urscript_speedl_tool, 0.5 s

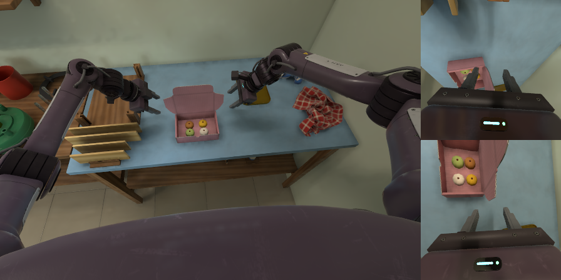R 89 590 534, -47 85 23, -10 -31 95, 56. L -218 589 502, 41 86 32, -9 -31 95, 56. Base. Camera 718, 0 87 49, 100 0 0

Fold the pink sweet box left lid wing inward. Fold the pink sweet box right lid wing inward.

speedl(in_tool([0.052, -0.036, 0.033, 0.01, -0.02, -0.01]), a=5) # right
rq_move(218) # right
speedl(in_tool([-0.049, -0.034, 0.032, -0.01, 0.01, -0.02]), a=5) # left
rq_move(219) # left
set_base([0.000, 0.000, 0.000])
